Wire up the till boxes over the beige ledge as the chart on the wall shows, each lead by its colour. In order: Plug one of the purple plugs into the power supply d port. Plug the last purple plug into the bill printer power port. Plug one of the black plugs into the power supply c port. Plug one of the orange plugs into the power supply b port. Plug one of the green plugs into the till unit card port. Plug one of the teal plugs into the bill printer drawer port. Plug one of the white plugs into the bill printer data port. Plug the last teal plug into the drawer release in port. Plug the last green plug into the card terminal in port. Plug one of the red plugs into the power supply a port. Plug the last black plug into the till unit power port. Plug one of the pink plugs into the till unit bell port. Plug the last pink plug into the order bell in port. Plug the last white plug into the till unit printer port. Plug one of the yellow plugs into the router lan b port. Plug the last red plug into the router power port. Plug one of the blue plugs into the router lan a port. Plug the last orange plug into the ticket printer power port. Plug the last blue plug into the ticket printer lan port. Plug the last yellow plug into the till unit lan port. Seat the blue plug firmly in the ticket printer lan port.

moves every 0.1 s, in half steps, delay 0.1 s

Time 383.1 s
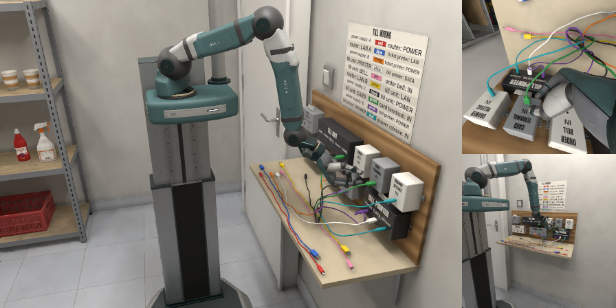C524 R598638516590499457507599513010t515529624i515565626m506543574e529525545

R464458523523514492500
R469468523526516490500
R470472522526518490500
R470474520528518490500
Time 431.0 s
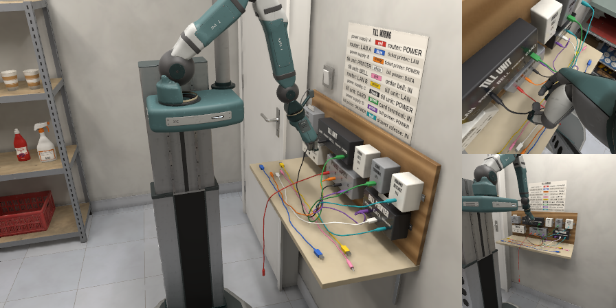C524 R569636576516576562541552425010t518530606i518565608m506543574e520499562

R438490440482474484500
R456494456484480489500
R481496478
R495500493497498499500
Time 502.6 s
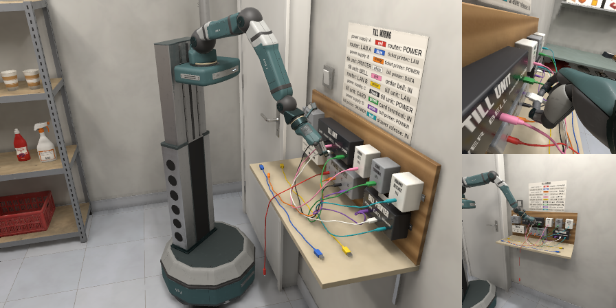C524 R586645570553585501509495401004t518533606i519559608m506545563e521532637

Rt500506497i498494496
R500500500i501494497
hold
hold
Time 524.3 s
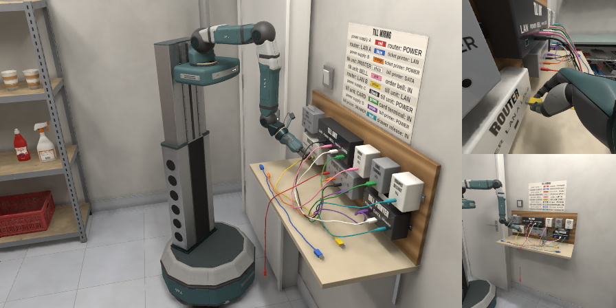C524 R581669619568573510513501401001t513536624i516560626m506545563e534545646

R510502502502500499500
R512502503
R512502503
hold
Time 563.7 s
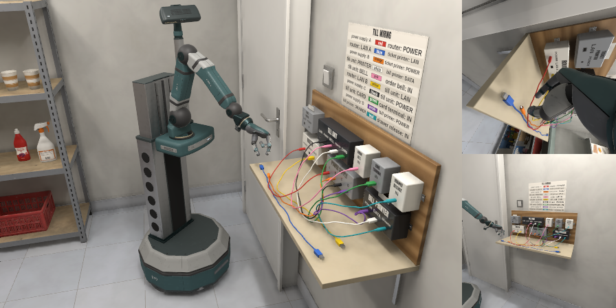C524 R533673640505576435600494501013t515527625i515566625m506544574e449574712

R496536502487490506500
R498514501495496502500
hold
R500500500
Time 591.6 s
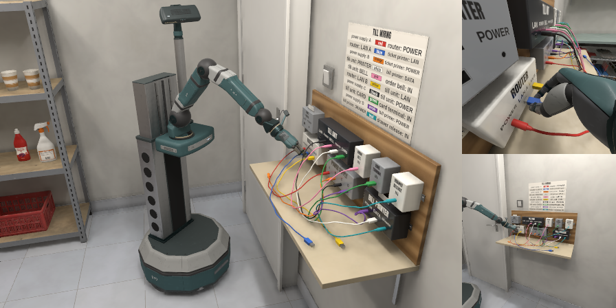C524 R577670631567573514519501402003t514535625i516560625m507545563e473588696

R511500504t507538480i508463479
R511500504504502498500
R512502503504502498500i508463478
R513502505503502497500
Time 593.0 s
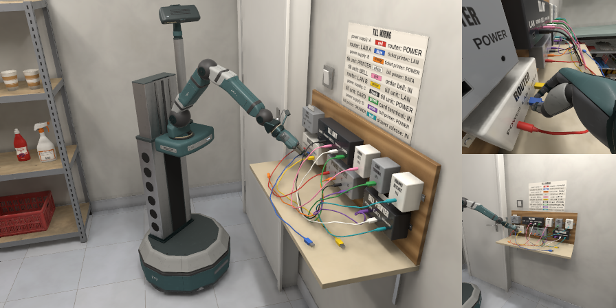C524 R579670631570570516516506401000t511537623i515561626m507545563e474589696

R521502508503500497500
R522502510
hold
hold
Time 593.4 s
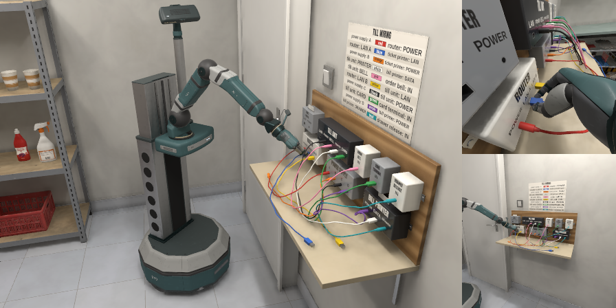C524 R579669632571569516515508401000t508539623i515561626m507545563e474589696

R519504509503500497500
R518504512505502496500
R519504513505502496500
R519504513504502494500
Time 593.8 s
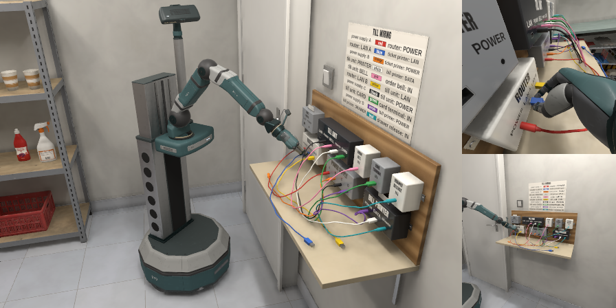C524 R579669632572567516513510401000t508539622i515562626m507545563e474589696

R518504512503502497500
hold
hold
R509502505t509526488i506469486
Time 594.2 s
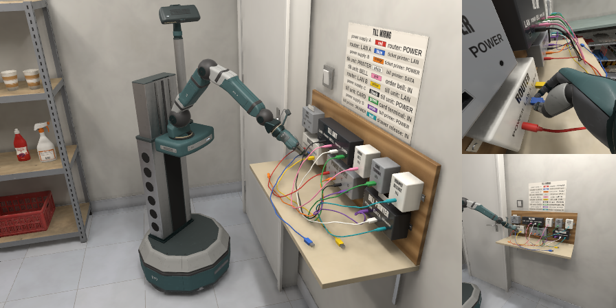C524 R580669632574566516511512401000t508540622i515562626m507545563e474589696

R502500499500500500500t503509497i502489497
R503500501t500499500i500501500
R503500503t500498500i500503500
R503500501t500496500i500505500
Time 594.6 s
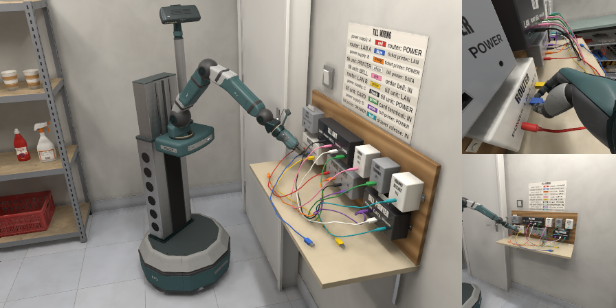C524 R579669632574566516511512401002t507537623i515564626m507545563e474589696

R500502500498498501500
R491502495492494506500i500502500
R482500493484490509500t503496501i500498500m500499505
R480500494482486513500t505496501m500498507
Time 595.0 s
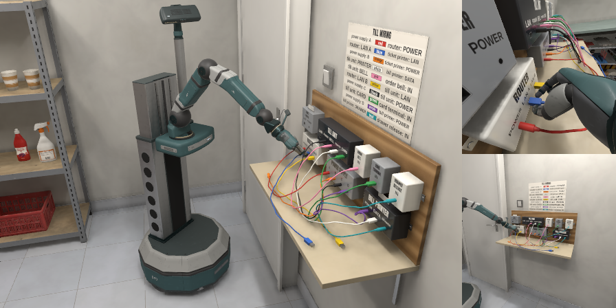C524 R578670631571568515513508401008t508534623i515568626m507545563e473589696

R481502496483486512500m500499506
R490500498490492507500t504498501i500498500m500500505
hold
Ri500499499
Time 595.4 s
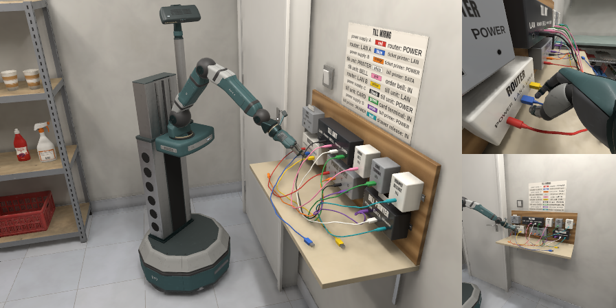C524 R575670630566574513520499402009t513530624i515565626m507543571e472588696

Rt501499500m500500502
Rt501505500i500493500m500500503
Ri500496500
R499500503i501495500
Rt500504500i500498499
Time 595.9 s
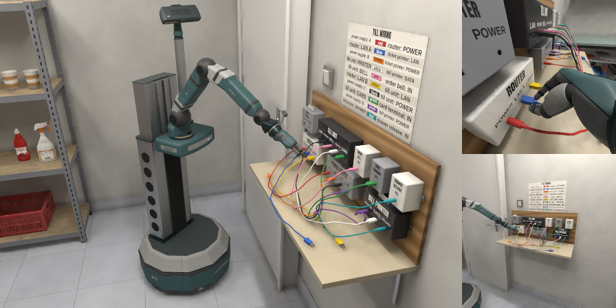C524 R575670630566574513520500402004t515533624i515561626m507543575e472588696

Rt501503499i501494498m500500499
Rt501510497i502487496m500500497
Rt502514495i503483494
Rt502514495m500500497
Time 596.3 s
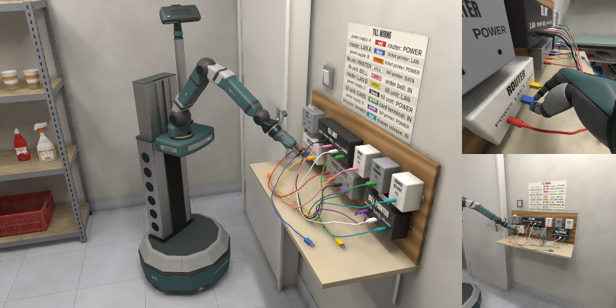C524 R574670630566574513520500402000t515537623i516557625m507544572e471588697

Rt502508497i502490496m500500497
Rt501508497i501490497m500500497
Rt501509497m500500497
R507500501t501511496i502489496m500500497
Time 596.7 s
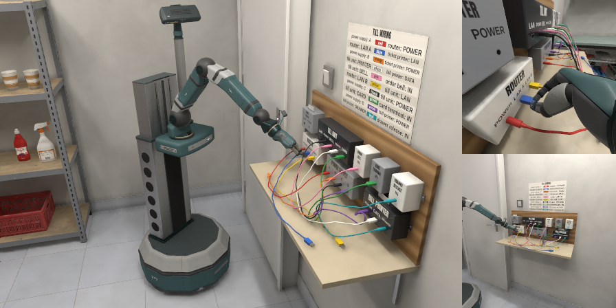C524 R574670630566574513520500402000t515538623i516555624m507544569e471587697

R510500502t502513496i503487495
R512500503500498500500t502514495i503486494
R515500504t502515495i502485494m500500499
R518502505t502516494i502484493
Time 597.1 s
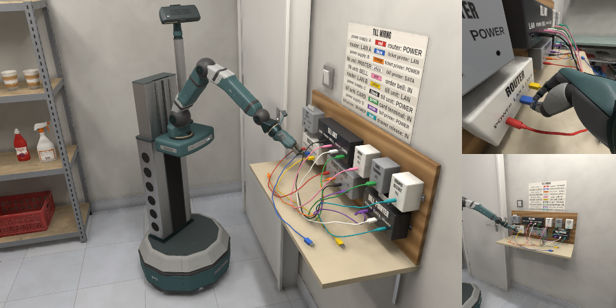C524 R575670630565574513520500402000t515539623i517555625m507544567e472588696

R518502507i503483493
R521502508t503517493i503482492m500501499
R524502509500498500500t504518493i504481492
R526500510t503519492i502480491m500500499
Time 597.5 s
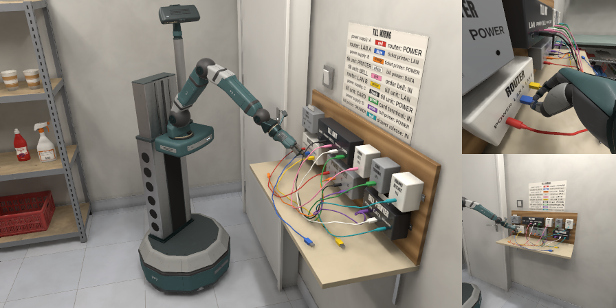C524 R574670630565575514520501402000t517539623i521554625m507544566e472588696

R529498511t501521491i500480490m500500499
Rt504522491i504478490
Rt504523490i504478489m500500499
R524502509
R517502508t504520492i504481491m500500498
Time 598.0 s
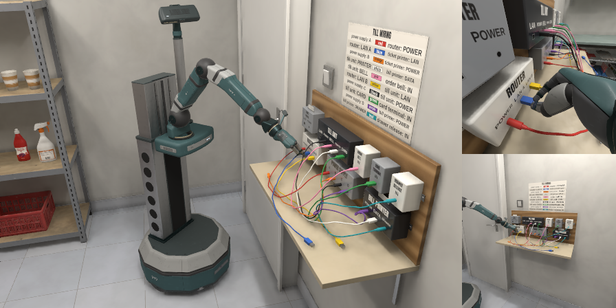C524 R575669630565575514520501402000t513539623i517554624m507545565e472588696

R509502505t504517494i503483493
R501502502500500500500t504515495i503485494
R496502500t503514495i503486494
R496502500500500500500i502486494
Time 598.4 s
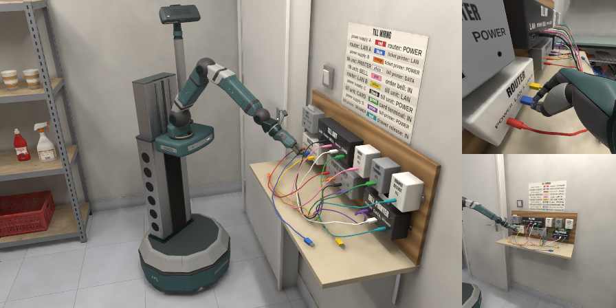C524 R575669630565575513520500402000t514539623i517554625m507545563e472588697

R497502499500500500500t501513496i501487495
Rt501510496i501489496
Rt501506498i501494498m500500501
R497500499t501505498i501495498m500500502
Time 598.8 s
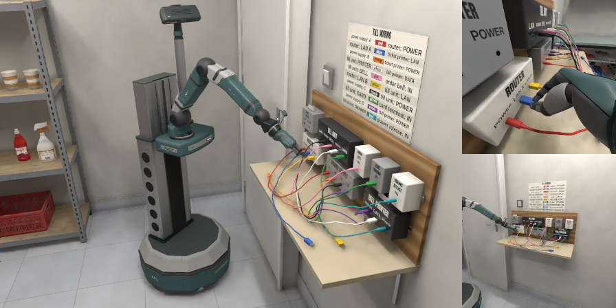C524 R574670630565575513520500402000t515538624i516553625m507545563e471587696

Rt500502499i500499499m500499504
R497500499t500496500i499507500
R498500501t500491500i499512501m499499508
R501500502t500491500i499512501m499501505
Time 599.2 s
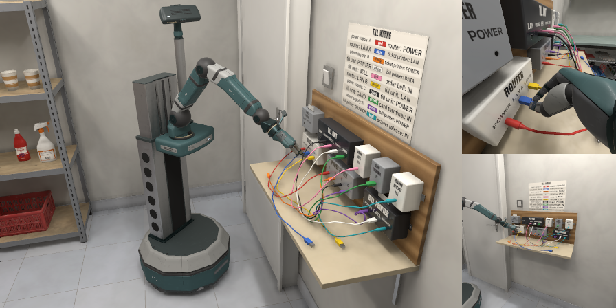C524 R574670630565575513520500402000t516536624i516555624m507544566e471587696

Ri499507501m500501504
Rm500500502
Rm500500502
hold
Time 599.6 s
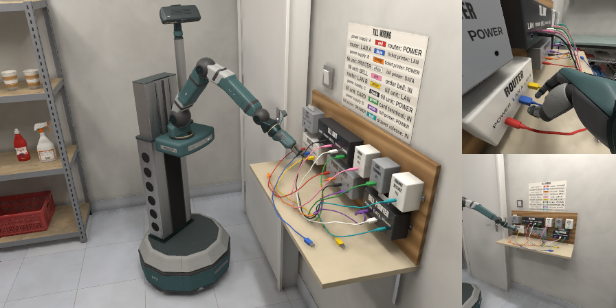C524 R574670630565575513520500402013t515528624i515566626m506544573e471587696

Rm500500502
R497498499
R488486497500502500500
R476474495
R464462494500504500500
R462458493500506500500
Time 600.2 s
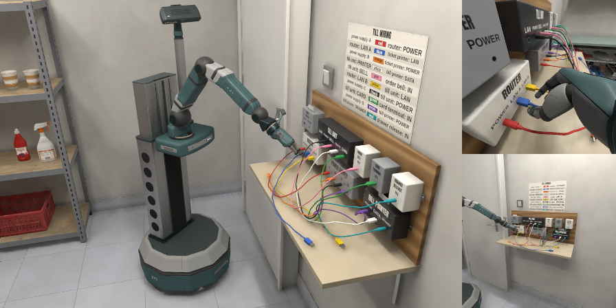C524 R571667629565575512519500402013t515527624i515566626m506544575e469586697

R474472496
hold
hold
hold
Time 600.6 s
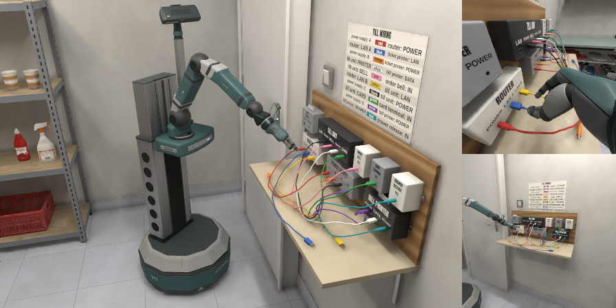C524 R566661628566575511516500401013t515527624i515566626m506544575e464582700

hold
R500496500
R500490500e500490500
R500482500e500482500
R500478500e502476499
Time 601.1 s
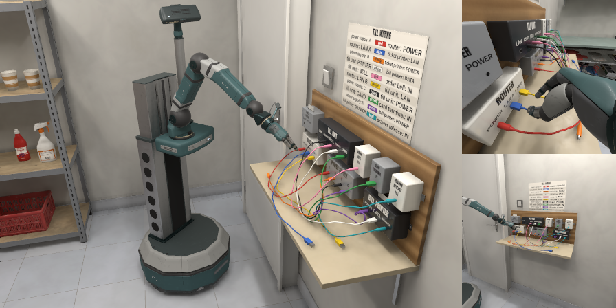C524 R566660628566575511516500401013t515527624i515566626m506544575e464582700

R500472500e500472500
R500466500e500464500
R500460500e500460500
R500454500e498458501
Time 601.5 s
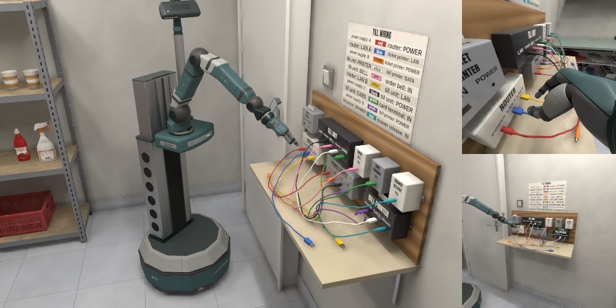C524 R566654628566575511516500401013t515527624i515566626m506544575e464575700

R500448500e497456503
R500450500e498456501
R500454500e500456500
R500456500e500458500
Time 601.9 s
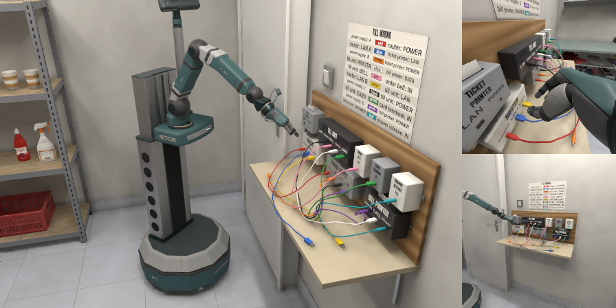C524 R566643628566575511516500401013t515527624i515566626m506544575e464566700

R500458500e500458500
R500458500e500458500
R500458500e500458500
R500460500e500460500
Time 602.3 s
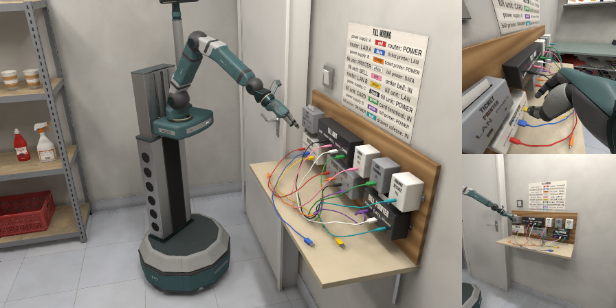C524 R566634628566575511516500401013t515527624i515566626m506544575e464557700

R500462500e500460500
R500460500e500460500
R500460500e500460500
R500460500e500460500
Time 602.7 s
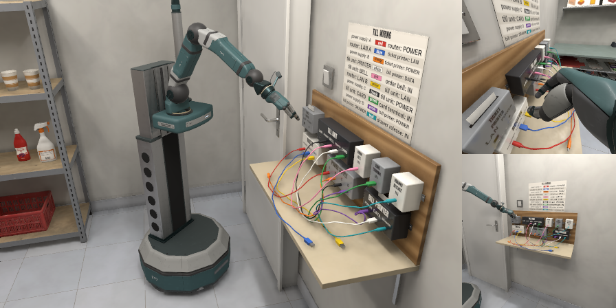C524 R566625628566575511516500401013t515527624i515566626m506544575e464548700

R500462500e500460500
R500462500e500460500
R500460500e500460500
R500460500e500460500
